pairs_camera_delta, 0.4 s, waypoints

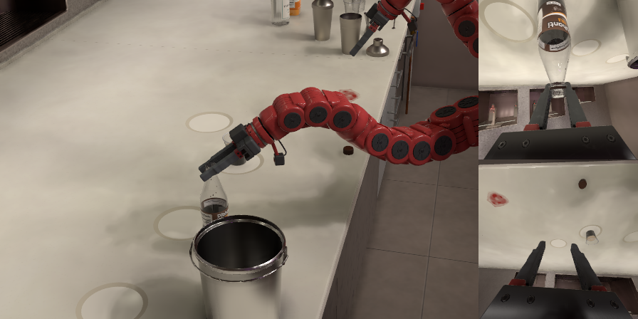R 340 -323 2025, -49 62 61, -40 47 -79, 52. L -77 28 1599, -80 57 18, 14 47 -87, 26. Camera 1028, -5 -87 -49

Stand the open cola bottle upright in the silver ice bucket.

R: position x=+1 y=+0 z=+0 rotation rx=+0.0 ry=+0.0 rz=+0.0 | L: position x=+1 y=-18 z=-10 rotation rx=+0.3 ry=+0.0 rz=+0.0 grip=-3
